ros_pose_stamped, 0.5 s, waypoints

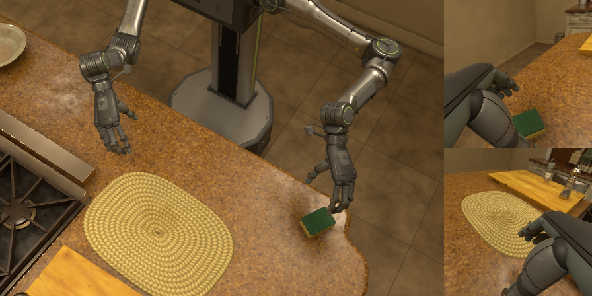R 747 123 124, -15 39 -91, 88 48 5, 114, tips 18 -13 147, 25 124 148, 5 125 149, -15 125 145, -33 123 122. L 616 743 141, 41 -11 -91, -51 -85 -13, 103, tips 18 4 148, 25 -117 150, 4 -116 149, -15 -117 145, -33 -117 126. Camera 1314 820 1414, -45 -27 -85, -54 84 2
right_pose: {position: {x: 0.7471, y: 0.1231, z: 0.1239}, orientation: {x: -0.495, y: -0.842, z: -0.131, w: 0.168}}
right_gripper: {position: 0.1142}
right_thumb: {thumb_x: 0.0178, thumb_y: -0.0129, thumb_z: 0.1469}
right_index: {index_x: 0.0251, index_y: 0.1241, index_z: 0.1484}
right_middle: {middle_x: 0.0047, middle_y: 0.1247, middle_z: 0.1491}
right_ring: {ring_x: -0.0148, ring_y: 0.1255, ring_z: 0.1448}
right_little: {little_x: -0.0334, little_y: 0.1230, little_z: 0.1224}
left_pose: {position: {x: 0.6156, y: 0.7429, z: 0.1411}, orientation: {x: -0.938, y: 0.271, z: -0.215, w: 0.005}}
left_gripper: {position: 0.1027}
left_thumb: {thumb_x: 0.0177, thumb_y: 0.0044, thumb_z: 0.1483}
left_index: {index_x: 0.0254, index_y: -0.1165, index_z: 0.1496}
left_middle: {middle_x: 0.0044, middle_y: -0.1155, middle_z: 0.1494}
left_ring: {ring_x: -0.0147, ring_y: -0.1165, ring_z: 0.1445}
left_little: {little_x: -0.0331, little_y: -0.1168, little_z: 0.1256}

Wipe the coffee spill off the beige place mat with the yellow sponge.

right_pose: {position: {x: 0.7466, y: 0.1235, z: 0.1247}, orientation: {x: -0.497, y: -0.841, z: -0.131, w: 0.170}}
right_thumb: {thumb_x: 0.0177, thumb_y: -0.0126, thumb_z: 0.1470}
right_ring: {ring_x: -0.0147, ring_y: 0.1248, ring_z: 0.1445}
left_pose: {position: {x: 0.6141, y: 0.7451, z: 0.1411}, orientation: {x: -0.938, y: 0.271, z: -0.215, w: 0.007}}
left_gripper: {position: 0.1019}
left_thumb: {thumb_x: 0.0178, thumb_y: 0.0043, thumb_z: 0.1483}
left_index: {index_x: 0.0253, index_y: -0.1155, index_z: 0.1496}
left_middle: {middle_x: 0.0045, middle_y: -0.1158, middle_z: 0.1494}
left_ring: {ring_x: -0.0147, ring_y: -0.1168, ring_z: 0.1445}
left_little: {little_x: -0.0330, little_y: -0.1167, little_z: 0.1265}
